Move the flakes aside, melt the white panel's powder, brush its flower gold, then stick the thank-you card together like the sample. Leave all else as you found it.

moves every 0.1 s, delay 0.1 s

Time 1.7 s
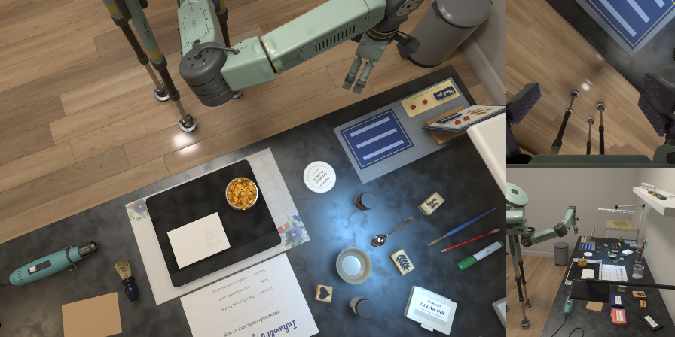C576 R562671361506600502458504409120e476637336

hold
B499498499
B498494498
B495488496
B493482494
B490476492
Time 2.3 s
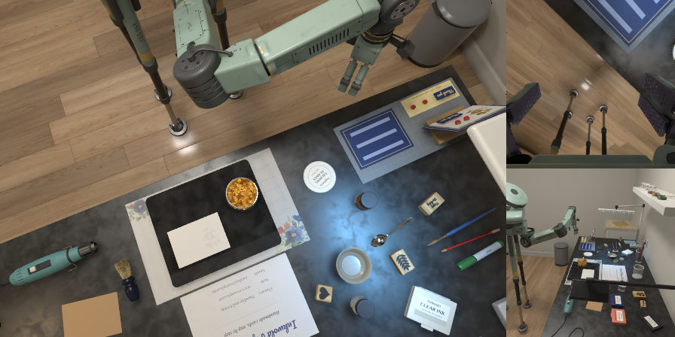C576 R558671359506600502457504410120e473637335

B489471491
B487466490
B485463488
B483460487
B483458486
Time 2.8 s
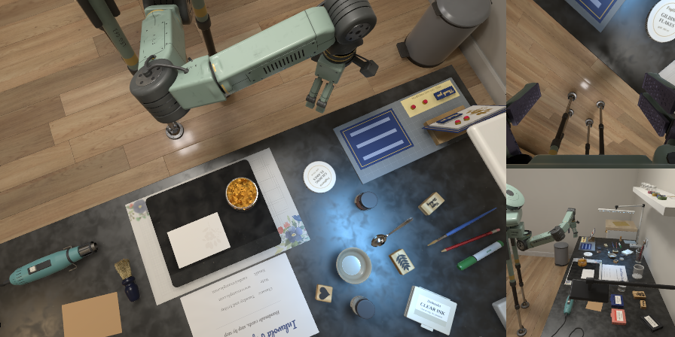C576 R538671348506600502454504411120e453637328

B483456486
B483457486
B482456486
B483459486
B484462487
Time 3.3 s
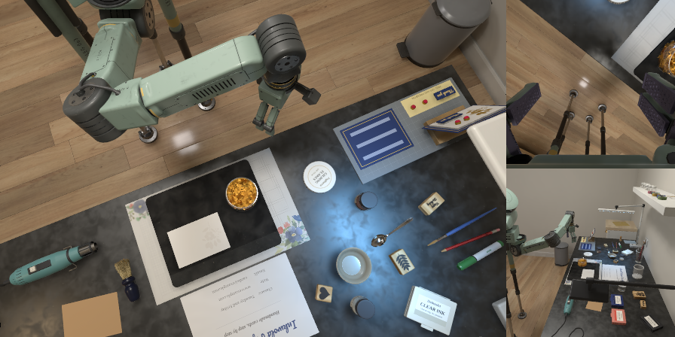C576 R509671334506600502449504414120e424637318

B486465488
B488469490
B490473491
B491478493
B493484495
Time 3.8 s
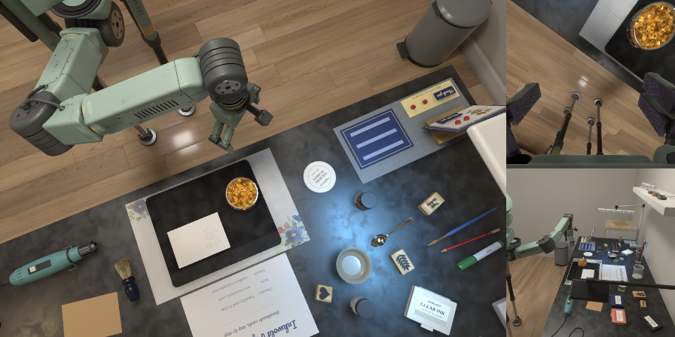C576 R487671324506600501446504416120e400637311

B496491497
hold
hold
hold
hold
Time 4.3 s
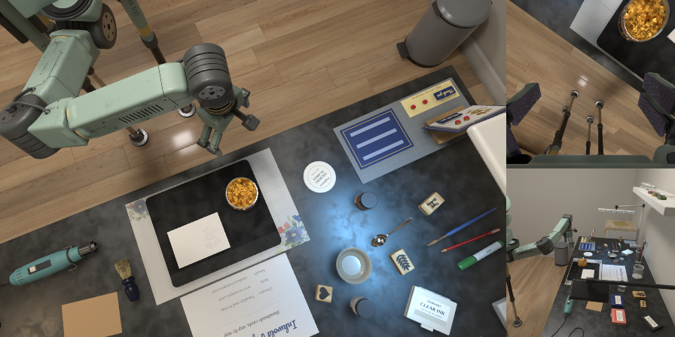C576 R483671322506600501445504416120e394637309

hold
R502503490497502498500
R503505478495505495500
R504509467492508492500
R504511461491509491500
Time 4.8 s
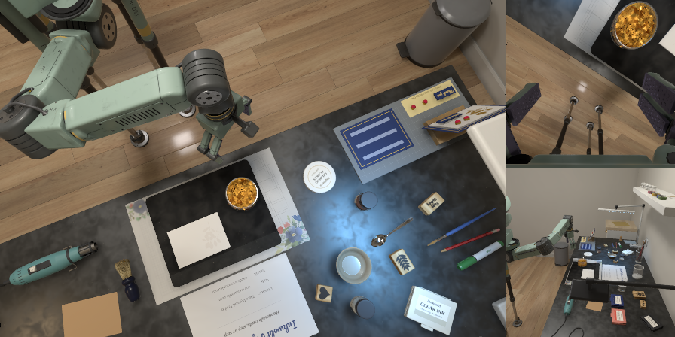C576 R484673316510599496442503419120e392638309

R504515458489510491500
R503516458489510491500
R502514465491508492500
R501510474494506493500
R500506486
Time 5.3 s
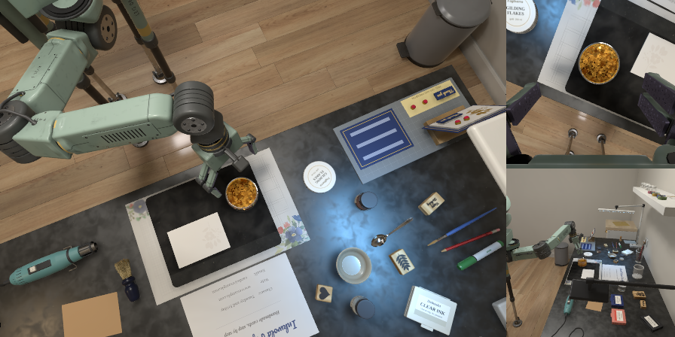C576 R485680297523595477430500429120e384641308

R500502496498501499500
hold
hold
R500510498
R500522495500501500500
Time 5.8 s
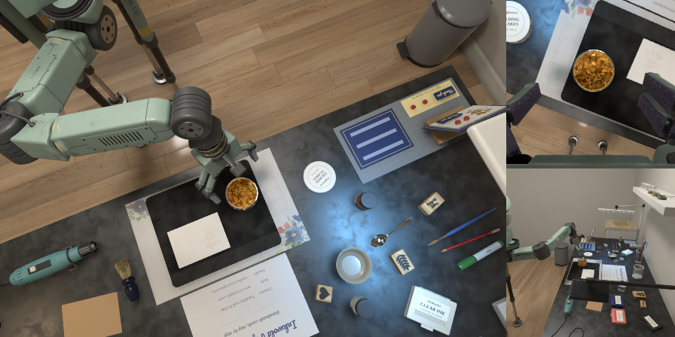C576 R486681294525594475428500430120e382642308

R501534492
R502538491
R504537491
R506531492
R506526493500501500500
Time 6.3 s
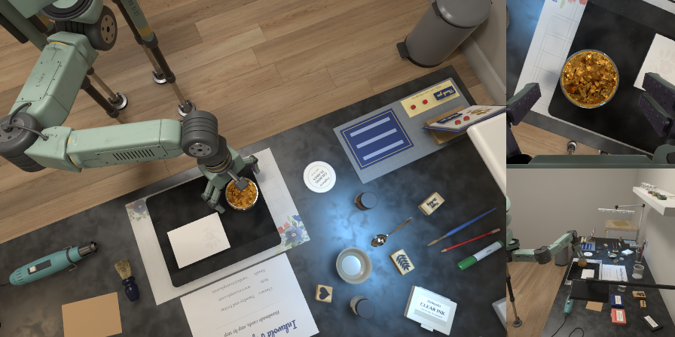C576 R487698290524594474428500431120e382649306

R505521494
R503513497
hold
hold
R500499500500500500460
R500500500500500500460
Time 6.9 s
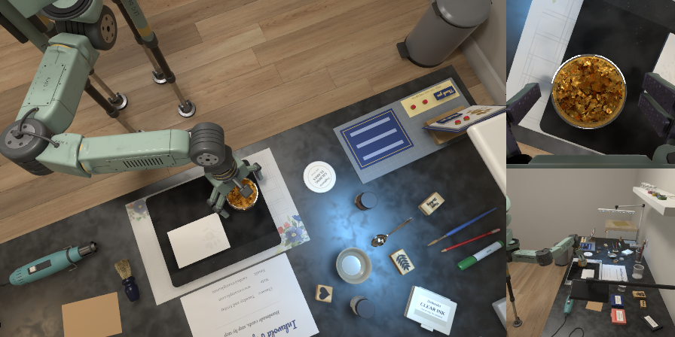C576 R489706288524594474427500431120e384654304

R500500500500500500460
R500500500500500500463
hold
hold
hold
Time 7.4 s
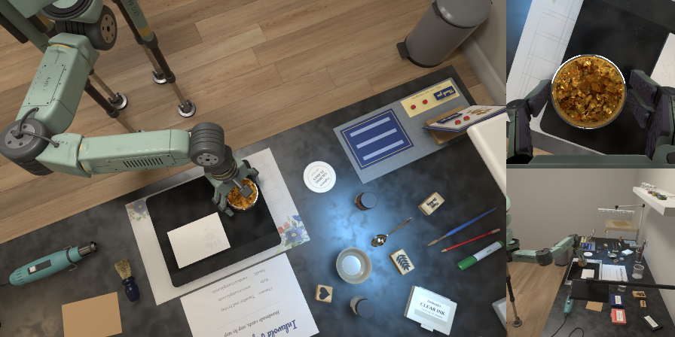C576 R489706288524594474427500431091e384654304

hold
hold
R500500500500500500494
hold
hold
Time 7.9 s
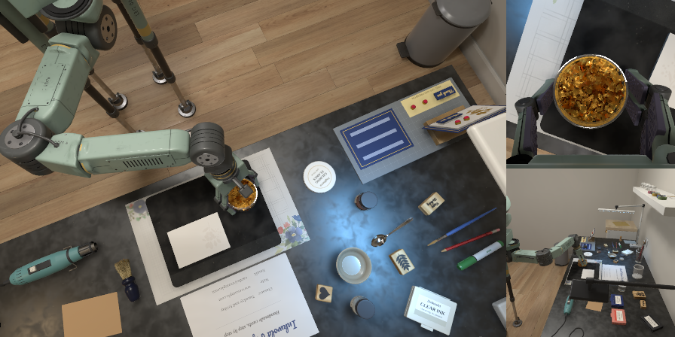C576 R489706288524594474427500431084e384654304

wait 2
R500490500
R502479502500499500500
R512471511500497500500
R523475521500495500500
R534484531500493500500e532495501
R539494537500492500500
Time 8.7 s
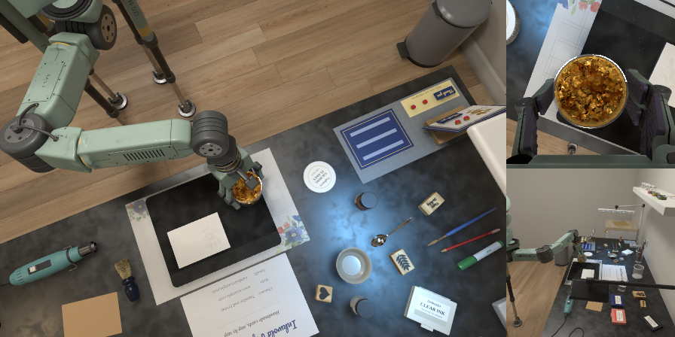C576 R493696293525594476430500429084e388649305

R541500539500492500500
R543501540500491500500
R542501539500491499500
R539503537500491499500
R531509529500493499500
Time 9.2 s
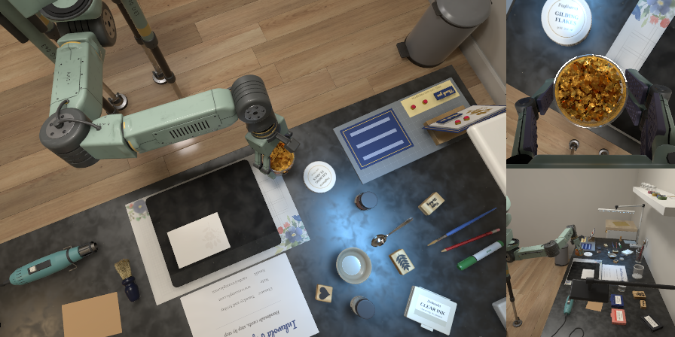C576 R515695313528594480442500419084e409648308

R522518521500495500500
R511524510
R504525504
R500521500
R500514500
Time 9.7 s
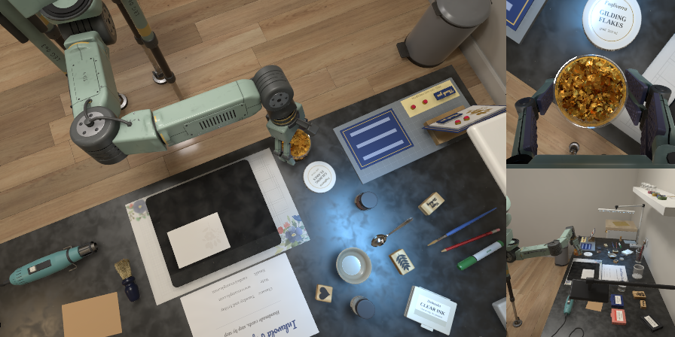C576 R525704322529594482448500415084e420652310

R500507500
R499502500500500500520
hold
hold
hold
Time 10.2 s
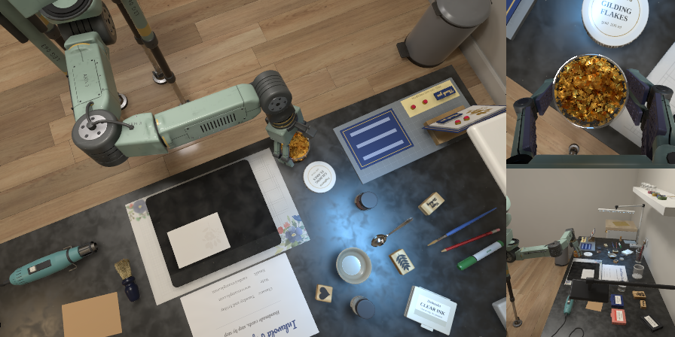C576 R525708322530594482448500415089e419654309

hold
hold
hold
hold
R500498500
R500492500e500494500
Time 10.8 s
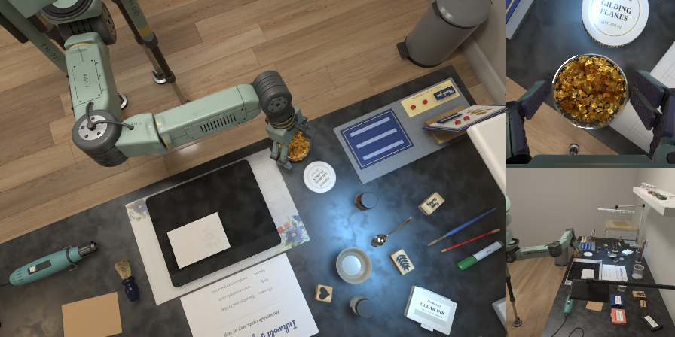C576 R525708322530594482448500415104e419654309

R500484500e500486500
R500476500e500479500
R500475500e500477500
R500476500e500477500
R500479500e500478500
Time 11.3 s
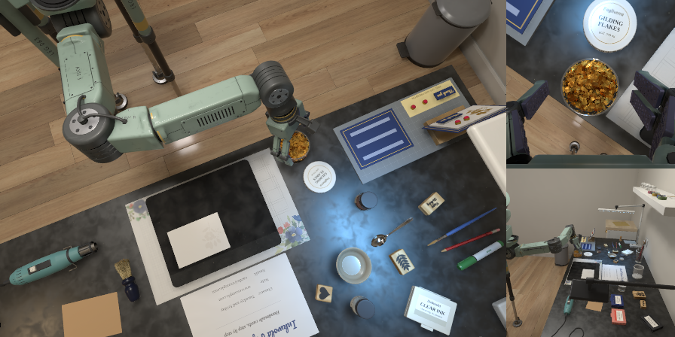C576 R525697322530594482448500415104e419646309

R500478500e500477500
R500478500e500478500
R500479500e500479500
R500485500e500482499
R500493500e499489499
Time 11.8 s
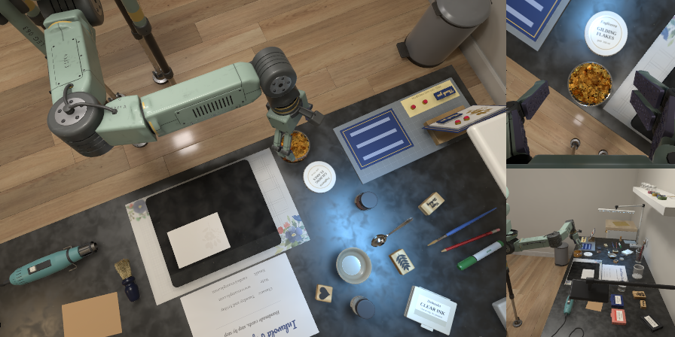C576 R525686322530594482448500415104e419635309

hold
hold
hold
hold
R489496495500504499500
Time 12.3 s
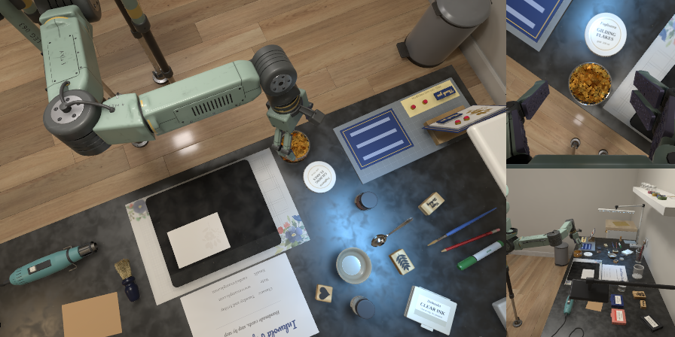C576 R525686322530594482448500415104e419632309

R476494489501508499500
R462490482501511498500
R454490478501514498500
R449490476501517497500
R449493477502517497500
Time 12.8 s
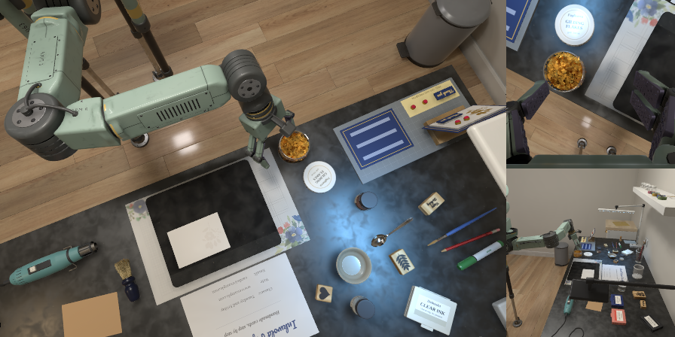C576 R508682314529593477434503425104e405629306

R448495476502518497500
R449497476502519498460
R449498476502520498460
R449498477502519497460
R448499476502519497460
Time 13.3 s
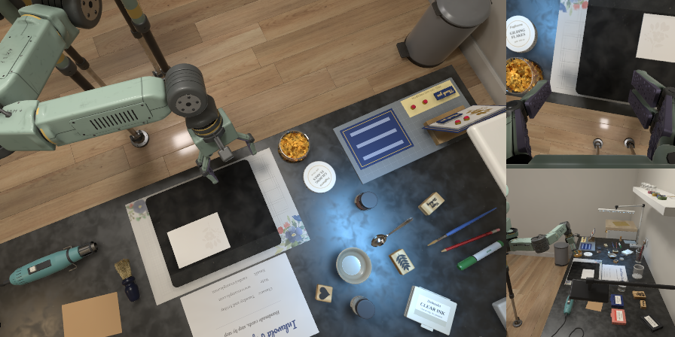C576 R482679302526592471413509452097e379628306

R448498476501519498460e454504511
R449498476501519498460
R449498476502519497464
R449498476502520497500
R448499476502520497500
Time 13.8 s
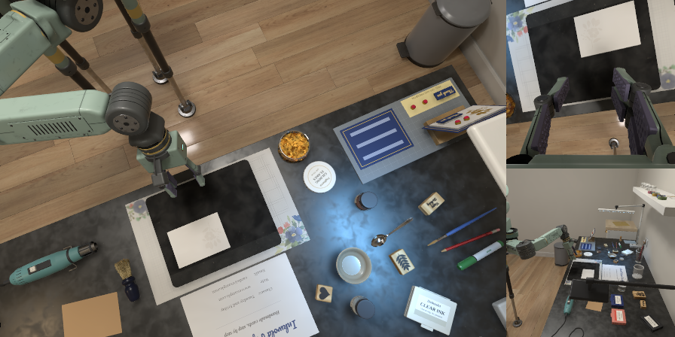C576 R455678289521592466403516484053e354630312

R449499477501519498500
R448498476501519498500
R449497477501519497500
R449498476502520497500
R450499477502519497500
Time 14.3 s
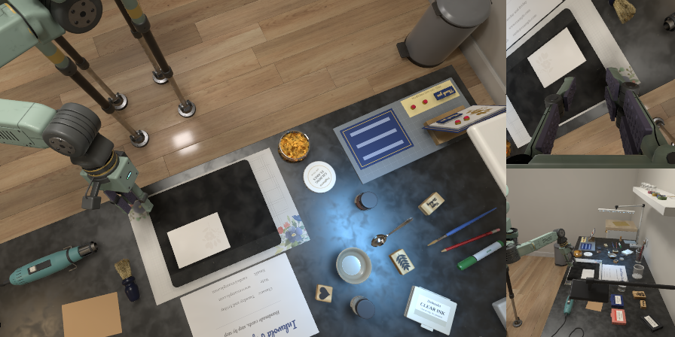C576 R428677277513591462404522519040e335632324

R449499477501519497500
R448498477501519497500
R448497476501520498500
R448498476502520498500
R448498476502519497500
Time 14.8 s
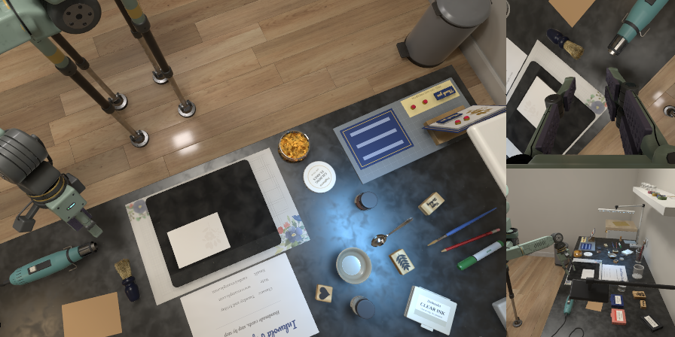C576 R401677265505592461418526551040e323634335

R448498477501519497500
R448498477501520497500
R449498477501519497500
R449498477501519497500
R453499479501518498500
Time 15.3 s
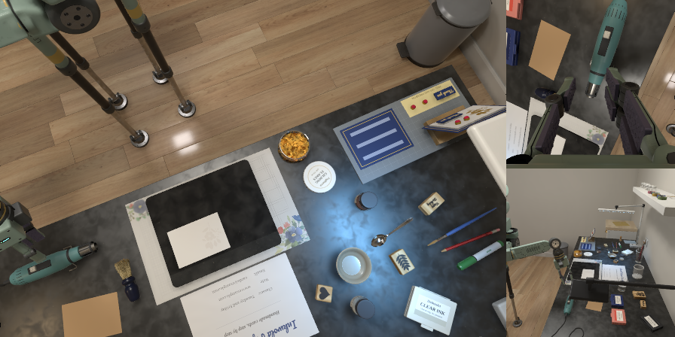C576 R374676253498593464441528576040e317635342

R458499481501516498500
R474499488500510499500
R490499496500504500500
hold
R501500500
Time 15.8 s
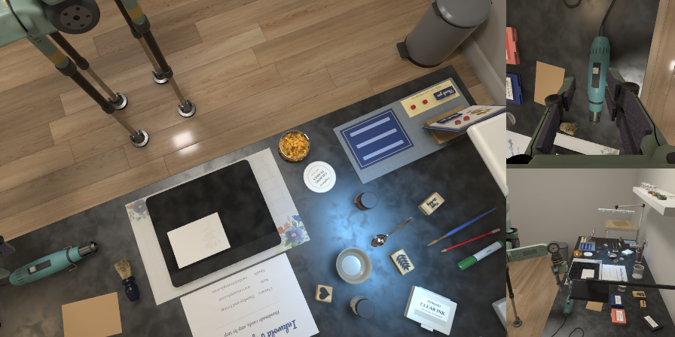C576 R360675247494594466458528586040e316635343

R501502499500500500460
R500508497504500499500
R500516496509501498500
R500521494511501498500
R500522494512501498500
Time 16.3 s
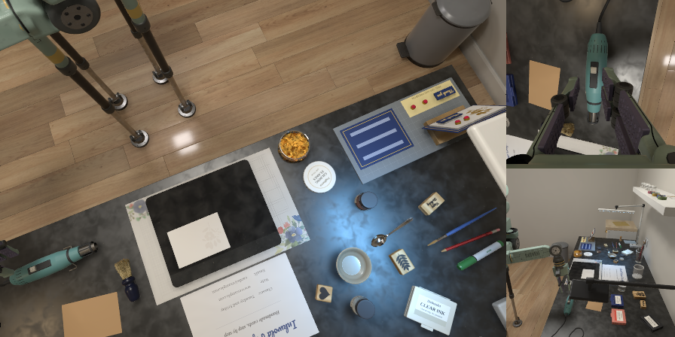C576 R360680245495596474459522588026e318636340

R499520494512501498500
R499521494512501498500
R499522493511501498500
R500522494510501498500
R500519496507501499500
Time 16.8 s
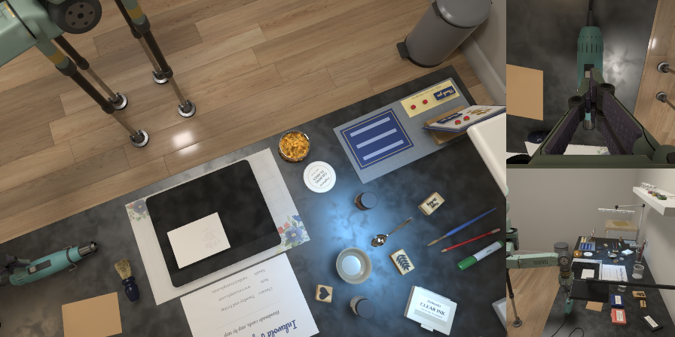C576 R359691242499600495461504592000e326640330

R500516498504501499500
R500512500
R500510500500500500500
R500508500
R500507500
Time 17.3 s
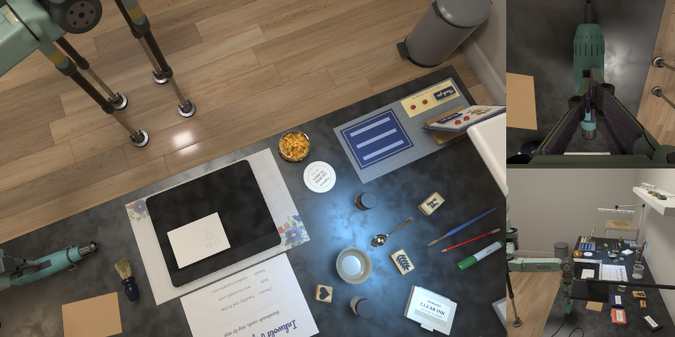C576 R359698241500600500462500592000e329644326

R500505500
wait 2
R500507500
R500509500
R503509501
R507509503
R510509504
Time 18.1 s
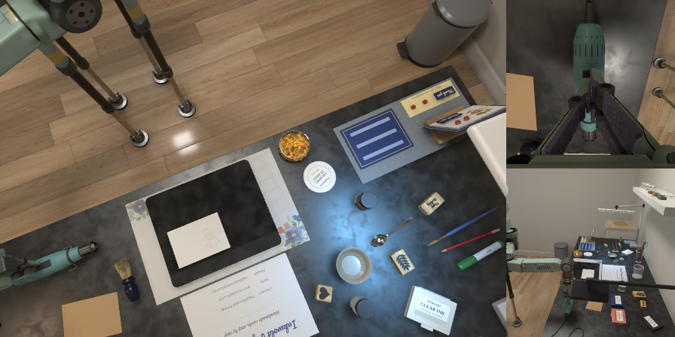C576 R360698241500600499462500592000e329644326

R511509504e499509501
R510509504e499507501
R510509504e499505501
hold
R503509501
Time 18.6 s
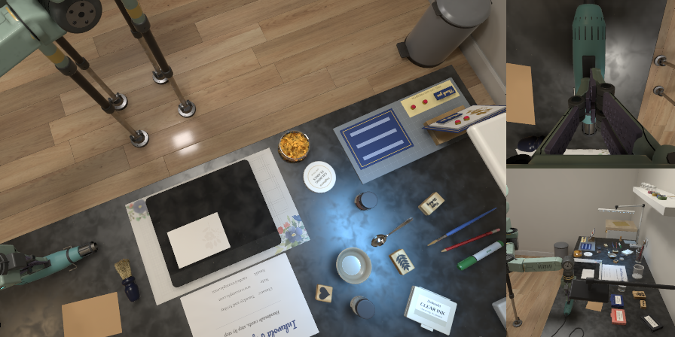C576 R364698243500600499462501592000e329645326

hold
hold
R500499501499500500540
R499490502496500500540
R496487504490500501540
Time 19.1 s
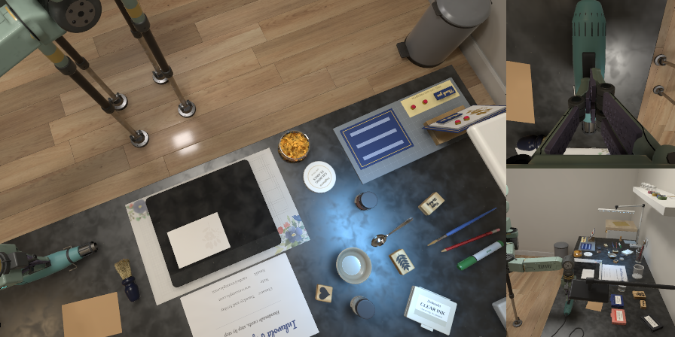C576 R365698244500600499462501592000e328645327

R493488506485501502540
R492494508483501502540
R494496507484501502540
R497497504490501501532
R499499501
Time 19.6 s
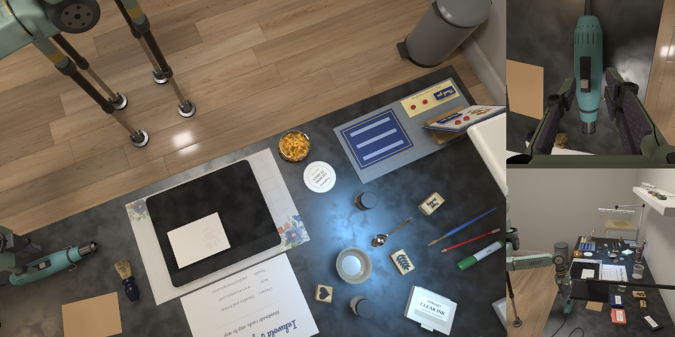C576 R362694247496597475463522590043e318644339

hold
hold
hold
hold
R500511497
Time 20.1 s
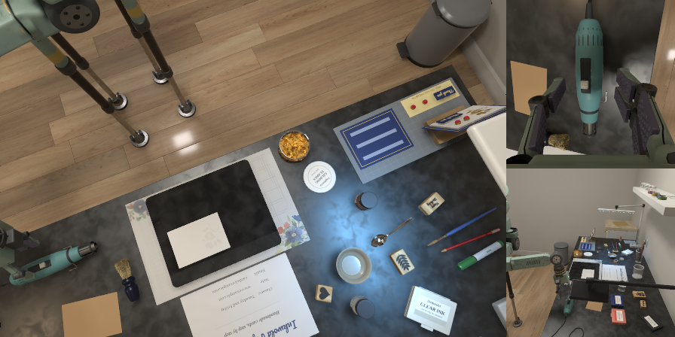C576 R362693247496596472463524590066e317644340

R500522494
R500530492
R499529491
R499525493
R499520494
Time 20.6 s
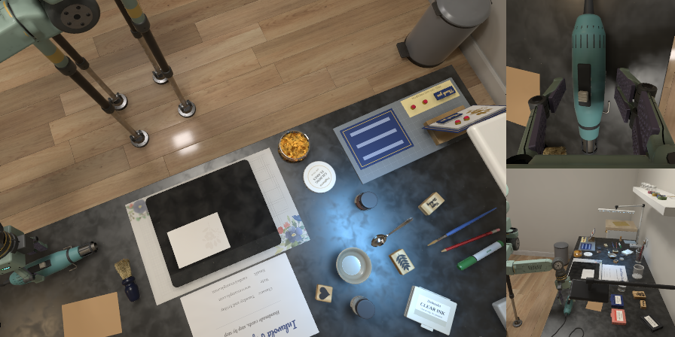C576 R362704244496596473463524590066e318649338

R500511497
hold
hold
hold
R499500500500500500470
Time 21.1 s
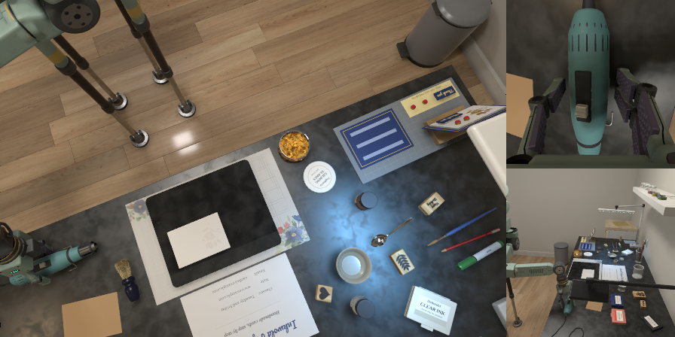C576 R362709243496596472463524590066e318652337

hold
hold
hold
hold
hold
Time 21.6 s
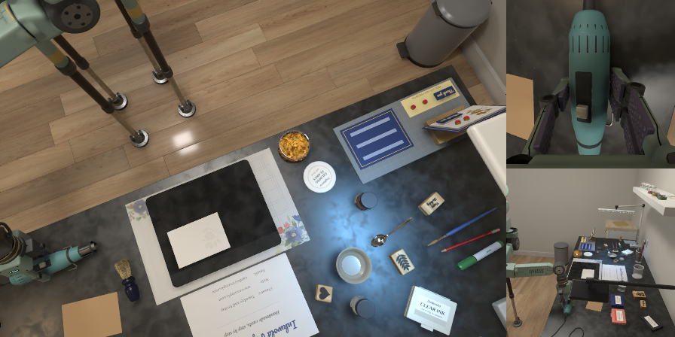C576 R362709242496596472463524590046e318652338

hold
hold
hold
hold
R500488500497498503500
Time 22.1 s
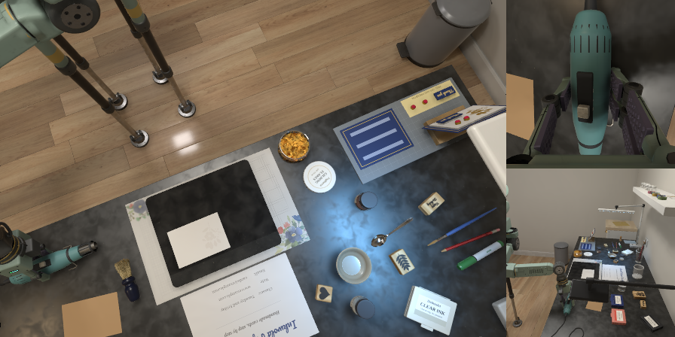C576 R361709242496596472463524590045e318652338

R501475499493495506500
R505463498490493509500
R510460498488492511500
R520462498487492511500
R528468497488492511500
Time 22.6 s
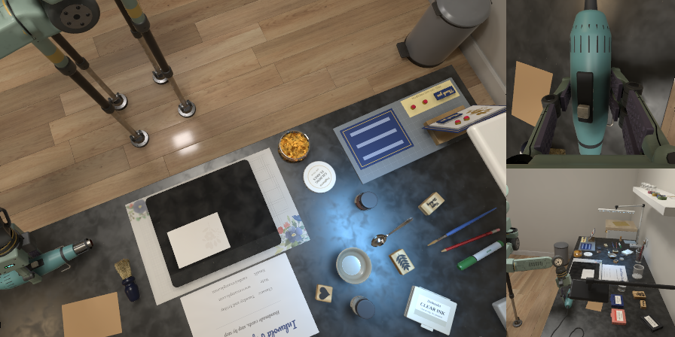C576 R363696242488591459452531582045e317644340

R534471496487491511500
R535473496487491512500
R536473497487491511500
R538473497487491511500
R539474496487491511500
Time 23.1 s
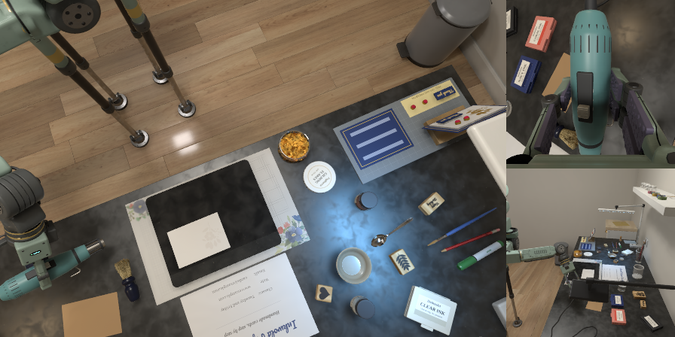C576 R380681240479575438434536566045e322634335

R542475496488491511500
R547477496488492511500
R552479496488492511500
R553483496489493509500
R554486496491493508500
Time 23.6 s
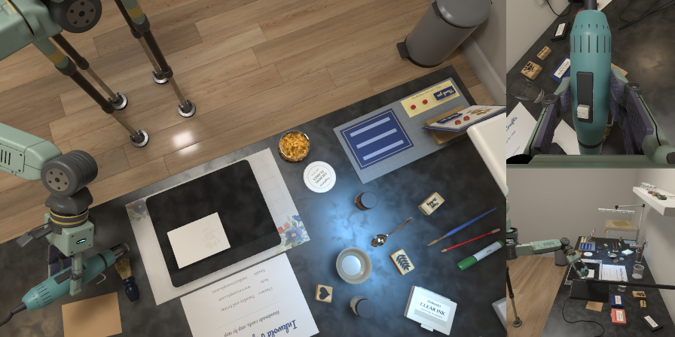C576 R403669238477554419418533546045e336626324

R555489497492494507500e543492477
R556491497492495507500
R556491497492495507500
R553492497493495506500
R546493497494495505500
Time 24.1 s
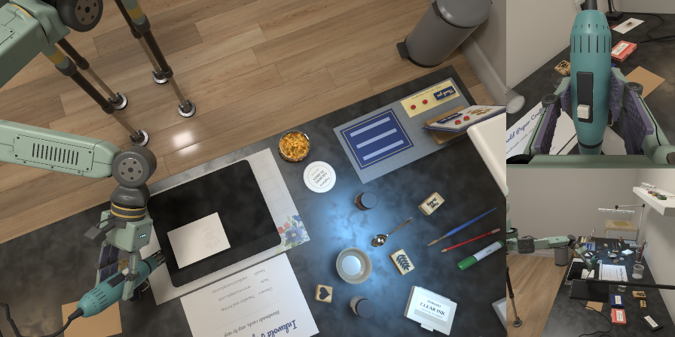C576 R432664236479539410410528533045e358623312

R536494498495496504500
R521496499
hold
hold
hold
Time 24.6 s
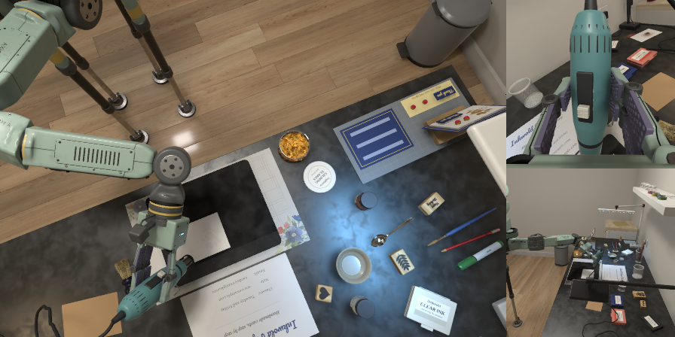C576 R448661235481531407407525527045e372624308

hold
R500500501499500501500
hold
R500499500
hold
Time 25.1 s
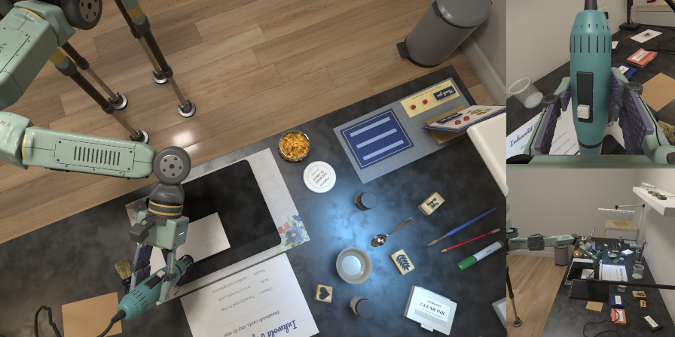C576 R447662235481531407407524526045e372624308

hold
hold
hold
R503509505
R507519509e508505497
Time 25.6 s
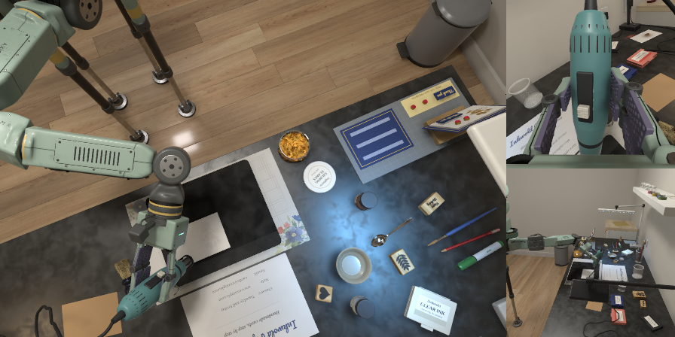C576 R447661235481531407407524527045e372624308

R509524510e511510495
R509520509e510511495
R505513506e505507497
R502504503
hold
